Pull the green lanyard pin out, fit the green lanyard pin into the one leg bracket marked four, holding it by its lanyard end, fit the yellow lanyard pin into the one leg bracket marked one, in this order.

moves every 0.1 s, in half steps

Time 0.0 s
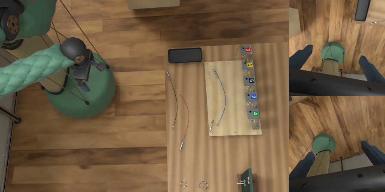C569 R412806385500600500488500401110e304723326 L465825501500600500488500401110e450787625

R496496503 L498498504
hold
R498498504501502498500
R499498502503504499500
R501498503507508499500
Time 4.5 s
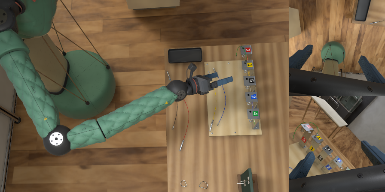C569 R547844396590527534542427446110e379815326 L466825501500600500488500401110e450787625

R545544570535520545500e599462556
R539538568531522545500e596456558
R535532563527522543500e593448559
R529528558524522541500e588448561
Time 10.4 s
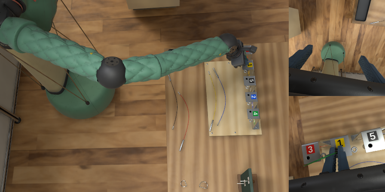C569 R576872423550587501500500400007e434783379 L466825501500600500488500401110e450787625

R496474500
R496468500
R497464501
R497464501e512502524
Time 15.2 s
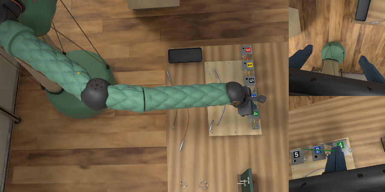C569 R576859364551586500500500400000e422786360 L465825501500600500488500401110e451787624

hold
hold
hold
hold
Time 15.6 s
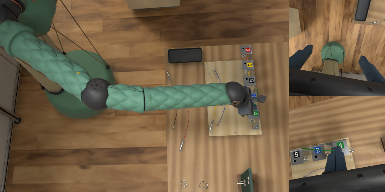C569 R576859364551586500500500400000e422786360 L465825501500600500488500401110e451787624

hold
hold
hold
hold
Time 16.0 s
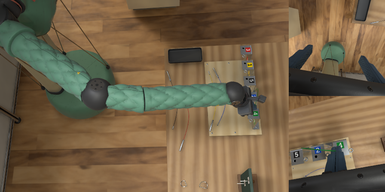C569 R576859364551586500500500400000e422786360 L465825501500600500488500401110e451787624

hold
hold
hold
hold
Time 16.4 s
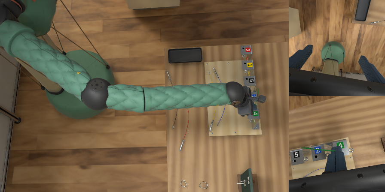C569 R576859364551586500500500400000e422786360 L465825501500600500488500401110e451787624

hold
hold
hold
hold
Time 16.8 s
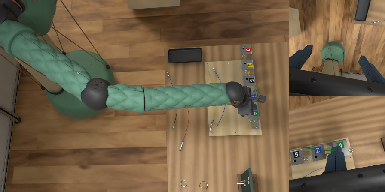C569 R576859364551586500500500400000e422786360 L465825501500600500488500401110e451787624

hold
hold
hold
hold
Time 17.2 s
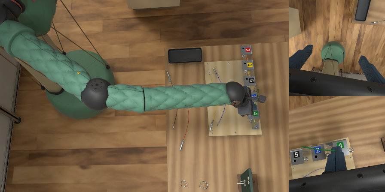C569 R576859364551586500500500400000e422786360 L465825501500600500488500401110e451787624

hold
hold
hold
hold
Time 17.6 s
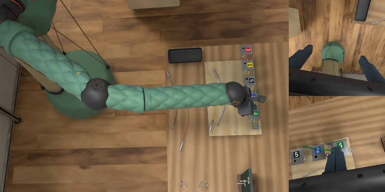C569 R576859364551586500500500400000e422786360 L465825501500600500488500401110e451787624

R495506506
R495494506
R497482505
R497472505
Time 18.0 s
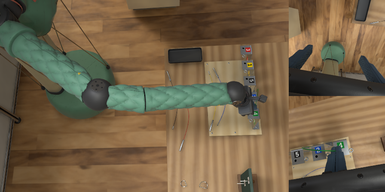C569 R577858364550587500501500400000e422785360 L466826500500600500488500401110e450787624

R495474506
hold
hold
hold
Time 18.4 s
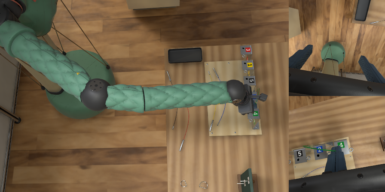C569 R576855365550587500501500400000e422784359 L465825501500600500488500401110e450787625

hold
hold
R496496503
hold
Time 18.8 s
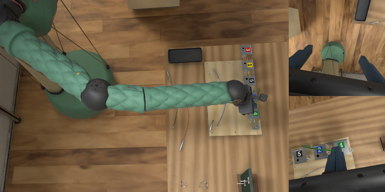C569 R576856364550587500501500400000e422784359 L466825500500600500488500401110e450787625

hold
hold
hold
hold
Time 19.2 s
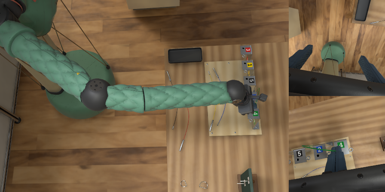C569 R576855364550587500501500400000e422784359 L465825501500600500488500401110e450787625

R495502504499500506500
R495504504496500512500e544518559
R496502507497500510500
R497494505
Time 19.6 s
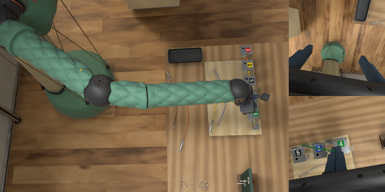C569 R576857365545589499501499400000e424783363 L466825501500600500488500401110e450787625

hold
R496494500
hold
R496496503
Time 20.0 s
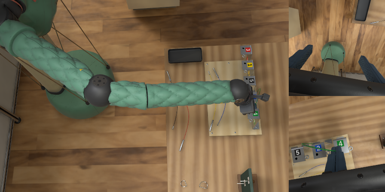C569 R576857365545589499501499400000e424783363 L465825501500600500488500401110e450787625

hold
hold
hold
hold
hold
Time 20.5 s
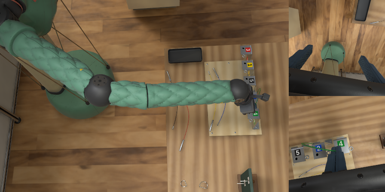C569 R576857365545590499501499400000e424783363 L465825501500600500488500401110e450787625

R495494502498500499500
R495496502
R496502503
R495508504
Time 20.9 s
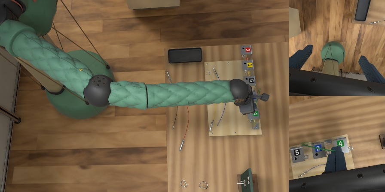C569 R576858365545589499501498400000e424784363 L465825501500600500488500401110e450787625

R495512504
R496512503
R496514503
R496514503
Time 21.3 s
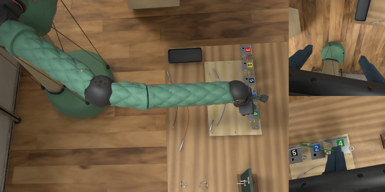C569 R576861365545589499501499400000e425786363 L465825501500600500488500401110e450787625

R496508503
hold
hold
hold
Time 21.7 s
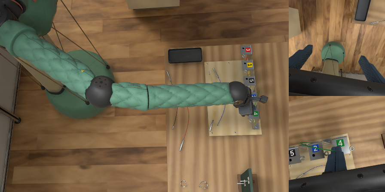C569 R576863365545589499501498400000e425787363 L465825501500600500488500401110e450787625

hold
hold
R495492504
hold
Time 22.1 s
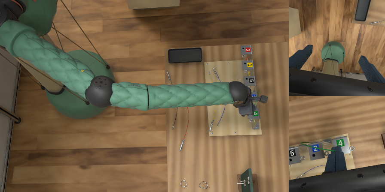C569 R576863365545589499501498400000e425787363 L465825501500600500488500401110e450787625

hold
hold
hold
R496494503501500498522
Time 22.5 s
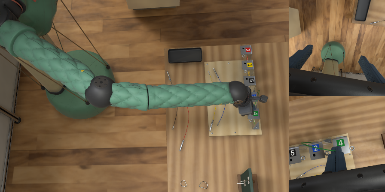C569 R576863365545589499501499400000e425787363 L465825501500600500488500401110e450787625

hold
hold
hold
R496500503
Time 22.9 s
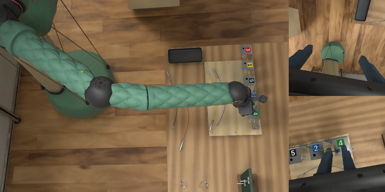C569 R576863365545589500501499400022e424787362 L465825501500600500488500401110e450787625

R498510504500500496500
R498518504501500494500
R496520503502500492500
R496514503
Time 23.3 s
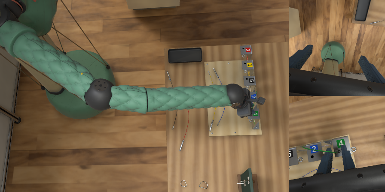C569 R576868365549587500501500400022e423789361 L465825501500600500488500401110e450787625

hold
hold
R495494504498502499478
hold
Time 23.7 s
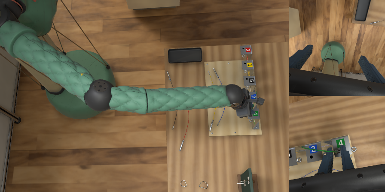C569 R576868365550587500500500400009e423790361 L465825501500600500488500401110e450787625

R496494503
hold
hold
hold
R496500503
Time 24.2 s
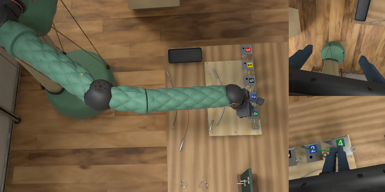C569 R576868365550587499500499400007e423790361 L465825500500600500488500401110e450787625

R496508503
R496516503
R498522504
R498518504
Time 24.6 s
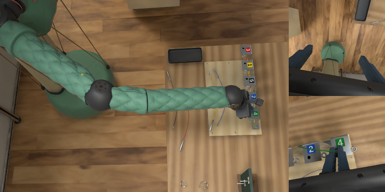C569 R576872365550587499500499400007e424792361 L465825501500600500488500401110e450787625

hold
R498500504
R498498504e521520533
R498496504e521516533
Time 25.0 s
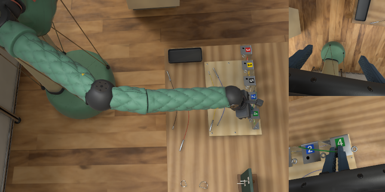C569 R576872365550587500500500400007e424792362 L465825501500600500488500401110e450787625

hold
hold
R495496504501500498500
hold
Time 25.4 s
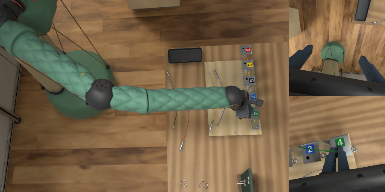C569 R576872365550587500500500400007e424791362 L465825501500600500488500401110e450787625

hold
R497496505500498500520
hold
R497496505500500500500
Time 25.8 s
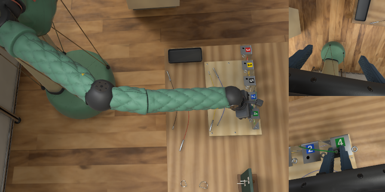C569 R576872365550587500501500400026e424792361 L465825501500600500488500401110e450787625

hold
R493488501
R481468502
R466448500
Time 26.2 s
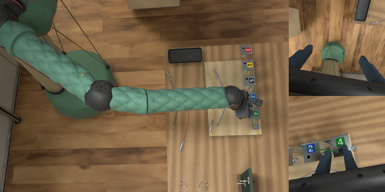C569 R575871365550587500500500400027e422790360 L466825501500600500488500401110e450787625

R447440502498494504500
R431450503497486510500e479476476
R420474506498478517500
R413494507496472521500
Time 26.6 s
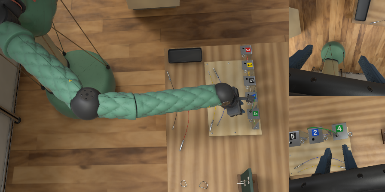C569 R562862365545589503509499400027e413781349 L465825501500600500488500401110e450787625

R414510505497470523500
R415512503496468525500e488508489
R426518504494468524500
R438522506493466523500
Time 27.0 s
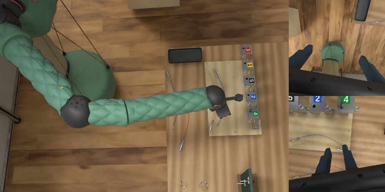C569 R545865366528596508531499405027e406781343 L465825500500600500488500401110e450787625

R454530506491466522500
R467536503488468523500
R480542503488468523500 L498498504
R489542503487468520500e558532557
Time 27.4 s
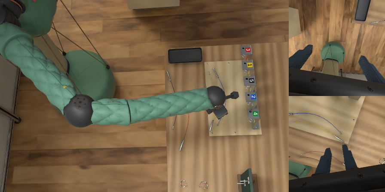C569 R538873366511599506553499415027e409784345 L465825501500600500488500401110e450787625

R492542503488470519500e557532559
R490542502485470519500e556532562
R491542500482468518500e557538563
R494540499481468515500e554536562
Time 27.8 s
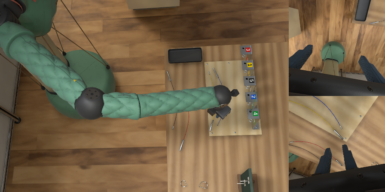C569 R537883366497600497571500429027e417787353 L466825501500600500488500401110e450787625

R494544499482468513500e551538562
R495544497482470513500e547540562
R496548498479468514500e547544567 L497496501
R495554497478468511503e547546565
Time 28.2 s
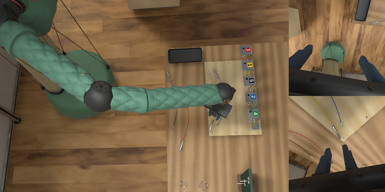C569 R537893365489598482585500448027e423791361 L465825501500600500488500401110e450787625

R496564500479470510500
R497564496482474509504
R496554498486480506500
R496536498489486503500
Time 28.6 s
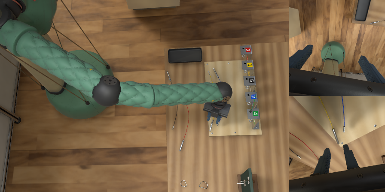C569 R536907364488594468594500465031e428798368 L465825501500600500488500401110e450786625

R496516498493492501500
hold
hold
hold
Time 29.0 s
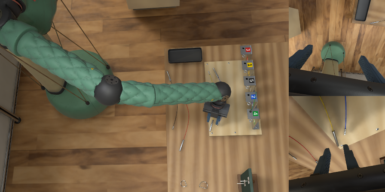C569 R536909364488593464595500469031e428800369 L465825501500600500488500401110e450786625

hold
hold
R499498502
hold
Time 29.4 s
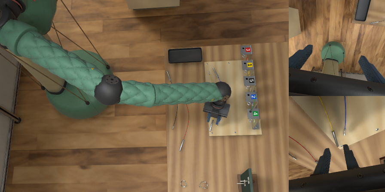C569 R537910364488593465595500468031e429800369 L465825501500600500488500401110e450786625

R497496501
hold
hold
hold
R497520505500500500493
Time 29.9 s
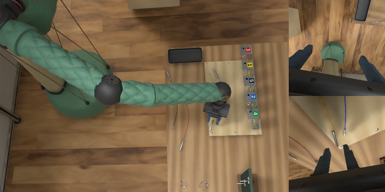C569 R537910364488593465595500468031e429800369 L465825501500600500488500401110e450786625

R499542511500498500500e526556550
R499548515e526556554
R501536512
R498522508
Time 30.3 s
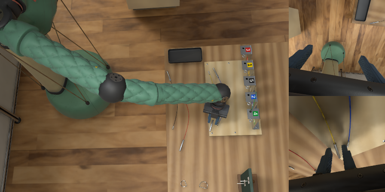C569 R537920366488593465595500469024e431806374 L466825501500600500488500401110e451787624

R496510503
R496500500
hold
hold
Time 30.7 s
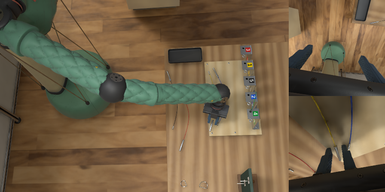C569 R537921366489593465595500469024e431807374 L465825501500600500488500401110e450787625

R497498501500500500476 L499498502
hold
hold
R497498501
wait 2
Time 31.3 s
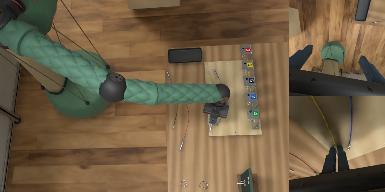C569 R537921366489593465595500469007e431807374 L465825501500600500488500401110e450787625

R494470495
R491442486501504498500
R493424487509514496500
R495426497517522493500e496484491
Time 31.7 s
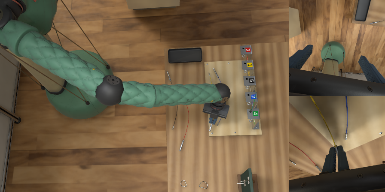C569 R536912364489594467594499465007e428802369 L466825501500600500488500401110e450787625

R497432505521528490500
R499436511522532489500
R498442517523532487500
R499440520523530487500
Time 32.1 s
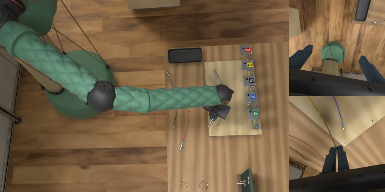C569 R536899366491598484584499446007e423795361 L465825501500600500488500401110e450787625

R498438526522530484500e485488481
R498436535522530484500e484484483
R498434539521528481500
R498434539521530481500
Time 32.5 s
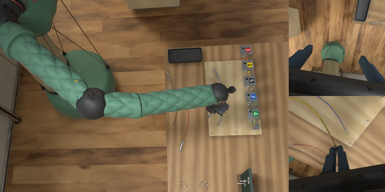C569 R536887372502600500570499429007e415789351 L465825500500600500488500401110e450787625

R499438538519528481500
R501438537518526478500
R500440536517526475500e475484478
R500436536516526474500e479484480
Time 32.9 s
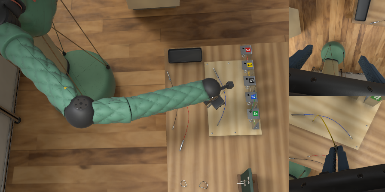C569 R537875380519598511554499416007e407784343 L465825500500600500488500401110e450787625

R502436535514526473500e480486483
R505436534512528472500
R504444531509528473500
R509440531508526472500
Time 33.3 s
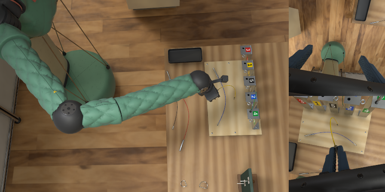C569 R538862386540591513536498407007e399778337 L465825501500600500488500401110e450787625

R510444528505526473500
R511442526503528472500
R511442526503528472500e511476513
R510442525503528472500e515480515
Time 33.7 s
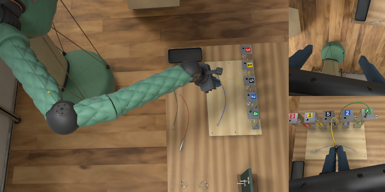C569 R541851391559580506516495401007e396773336 L465825501500600500488500401110e450787625

R509442527501528471500e516494513
R509442527501528471500e519504515
R511444526503528472500
R515446528503528472500
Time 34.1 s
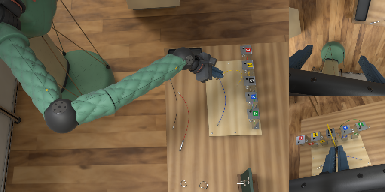C569 R544840396574567493495496400007e397771336 L465825501500600500488500401110e450787625

R523446534501530471500
R533450542499528472500
R550456551498526474500e578512567
R567466562497524476500e593514586
